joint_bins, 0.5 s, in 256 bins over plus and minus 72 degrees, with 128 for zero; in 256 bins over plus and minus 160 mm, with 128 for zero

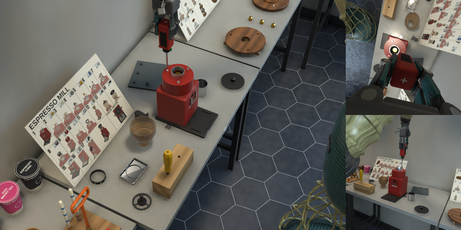R joints 146 29 27 89 -40 -72 -51, 790 -288 424, 0 0 -100, 97 -25 0, 42. Torso joints 642. Base. Camera 485 972 1452, 14 -64 -75, -98 -21 0

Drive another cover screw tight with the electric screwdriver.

138 131 126 136 129 125 130 72 128 128 128 128
